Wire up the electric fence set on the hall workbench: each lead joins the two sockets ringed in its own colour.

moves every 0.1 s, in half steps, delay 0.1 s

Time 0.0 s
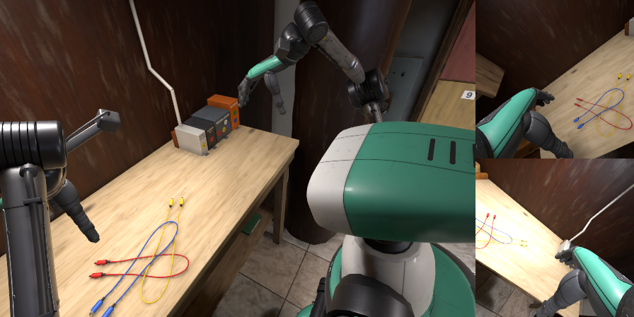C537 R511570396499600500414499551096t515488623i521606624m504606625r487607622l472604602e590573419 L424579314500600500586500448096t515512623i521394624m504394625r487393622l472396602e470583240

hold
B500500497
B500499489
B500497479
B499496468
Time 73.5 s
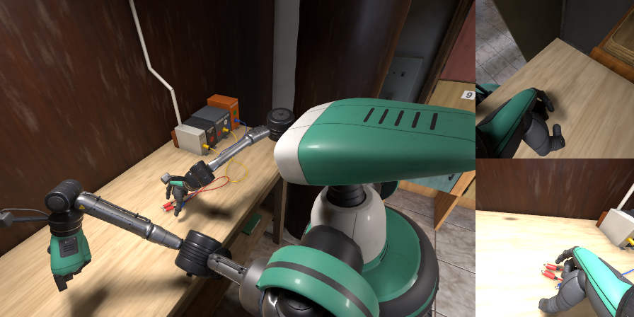C537 R430658395462590478448500586053t517500624i515594625m507543574r490540566l478539560e529608435 L379640326442580517458453578014t517474607i517432608m506457574r490460566l479461560e466637332

R499500483
R499504486
R500506490500502500500
R501506494
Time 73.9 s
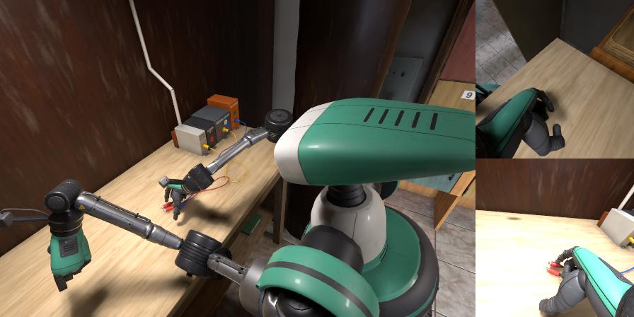C537 R430658392462590477448500586054t515500624i515594625m507543574r490540566l478539560e528608433 L379640326442580517458453578014t517474607i517432608m506457574r490460566l479461560e466637332

R500508497
R500516497
R500524500
R496522508
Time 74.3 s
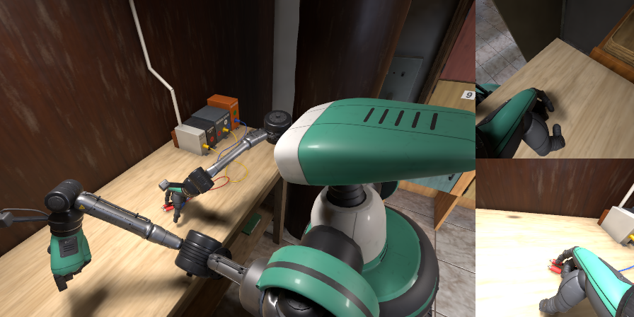C537 R430662391462590478449500586054t515500624i515594625m507543574r490540566l478539560e527610433 L379640326442580517458453578014t517474607i517432608m506457574r490460566l479461560e466637332

R491516515
R488508520
R488504523
R486502527
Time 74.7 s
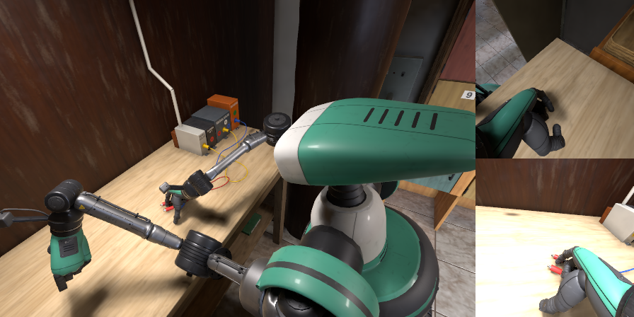C537 R428665394462590478449500586054t515500624i515594625m507543574r490540566l478539560e527612433 L379640326442580517458453578014t517474607i517432608m506457574r490460566l479461560e466637332

R486498527
R491492515
R498486501t500503500i500495499
R502486496t500506498i500490491
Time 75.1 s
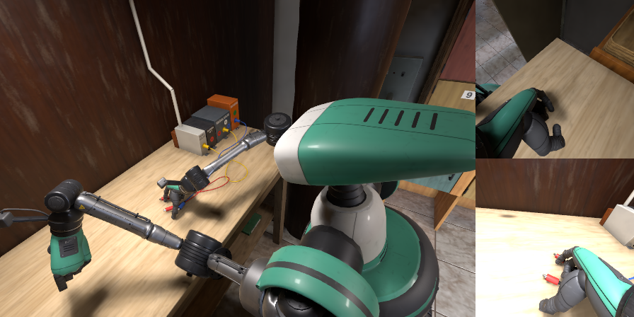C537 R425664399462590478449500586054t515500624i515594625m507543574r490540566l478539560e528611434 L379640326442580517458453578014t517474607i517432608m506457574r490460566l479461560e466637332

R502490499t501510492i501486483
R503494500t501513483i501489485
R503494500i501490492
R504496502t500509490i501490498
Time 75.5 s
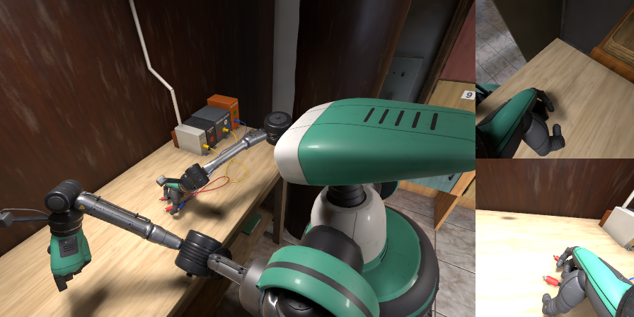C537 R426662398462590478449500586031t517514613i516577608m507543574r490540566l478539560e528610434 L379640326442580517458453578014t517474607i517432608m506457574r490460566l479461560e466637332

R507496505t501510497i501495500
R508498506t500507500i500499500
R508502506t500504499i501493498m500500499r500500499l501501499
R507504505t500497499i500498500m500500501r500500501l501500500
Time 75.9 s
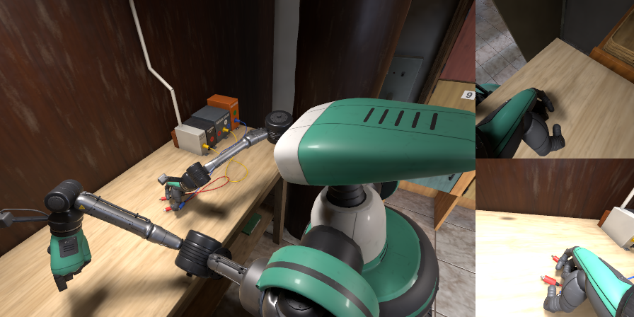C537 R427662399462590478449500586019t517523607i517570608m507543574r490540566l478539560e529610435 L379640326442580517458453578014t517474607i517432608m506457574r490460566l479461560e466637332

R505502503t500500499
R505502503t500504499i500497499m499500500r500500499
R505502503t501514496i502488494m500500497r500500497l500500498
R504502502t501502500i500501500m500501500r499500500l500501500
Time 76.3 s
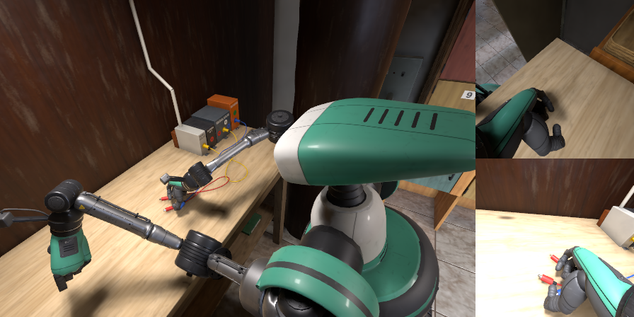C537 R428662400462590478449500586016t516524606i517567607m506543574r490540566l479539560e530610436 L379640326442580517458453578014t517474607i517432608m506457574r490460566l479461560e466637332

R503502500m500500501r500500501
Rl500500501
hold
hold
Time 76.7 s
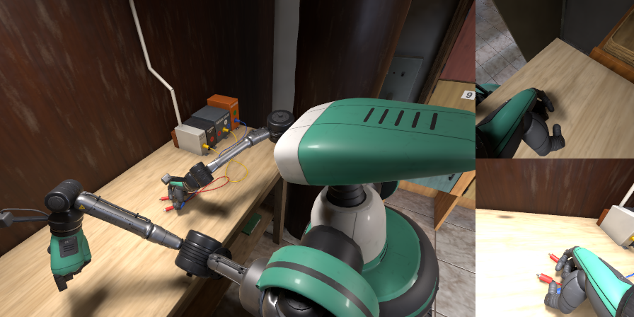C537 R428663400462590478449500586014t518526606i517568607m506543574r490540566l479539560e530611436 L379640326442580517458453578014t517474607i517432608m506457574r490460566l479461560e466637332

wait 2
R491504495
R481510490
R485522491
R492528494500498500500
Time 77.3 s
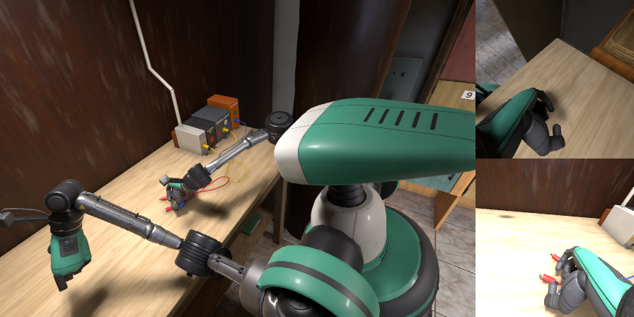C537 R426665399462590478449500586014t518526606i517568607m506543574r490540566l479539560e528612434 L379640326442580517458453578014t517474607i517432608m506457574r490460566l479461560e466637332

R499528498
R500522500
R500512500
R502508499
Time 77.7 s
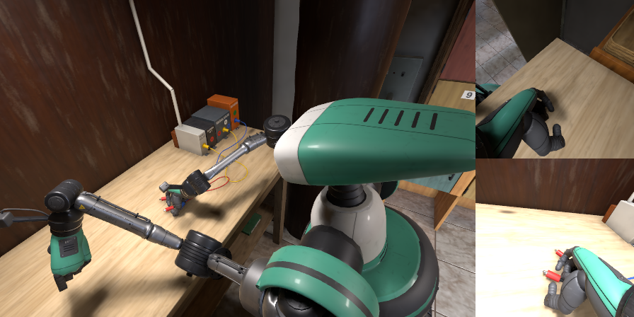C537 R425670399462590477448500586014t518526606i517568607m506543574r490540566l479539559e528614434 L379640326442580517458453578014t517474607i517432608m506457574r490460566l479461560e466637332

hold
Rt499499501i500500501
Rt499502501i500498501
R502504499t499504501i500496501
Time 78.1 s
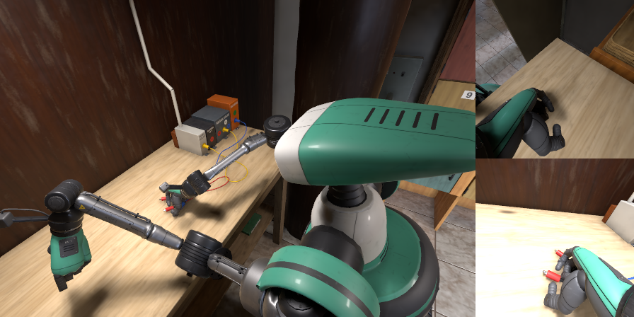C537 R425670399462590478448500586014t518526606i517568607m506543574r490540566l479539559e528614434 L379640326442580517458453578014t517474607i517432608m506457574r490460566l479461560e466637332

R500502500i500495500
Rt500504500i501495500
R500502500i501495500
Ri501495500
